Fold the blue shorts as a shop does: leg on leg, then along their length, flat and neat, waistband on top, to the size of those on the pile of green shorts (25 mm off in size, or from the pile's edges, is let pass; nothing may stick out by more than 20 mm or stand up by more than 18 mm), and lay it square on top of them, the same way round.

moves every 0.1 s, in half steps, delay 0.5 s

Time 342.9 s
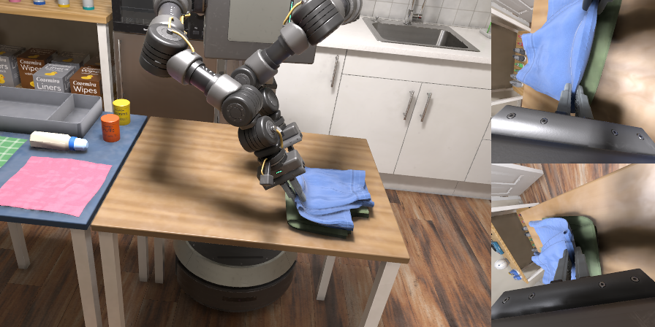C532 R553667478558581496419558505009e462586510 L555667512555579474419558505009e553565527

R496506499501500510500 L496504501499500508500
R496506499501500510500 L496506501499500510500
R498506500501500510500 L496506501501500510500
hold
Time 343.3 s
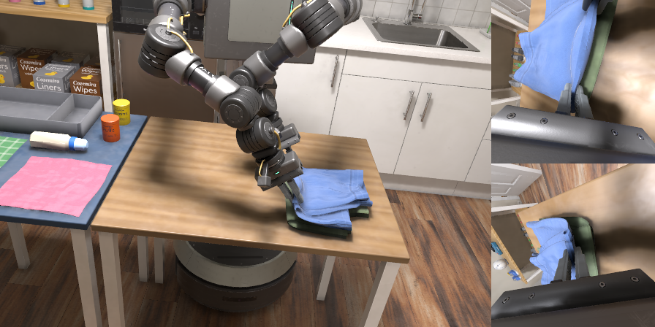C532 R552667478558582496419558505009e461586510 L554667513555580474418558505009e553566527

R498502500 L498502502501500504500
hold
hold
hold
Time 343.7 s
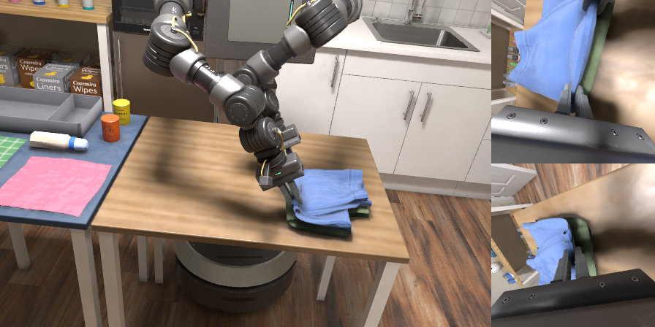C532 R551668478552585497415552505009e465585510 L553669512550583474415553505009e557565526

hold
R498500500499500504511 L500500500501500504511
R498498500499500508524 L498498500501500508524
R500496500499500510500 L498496500501500510500
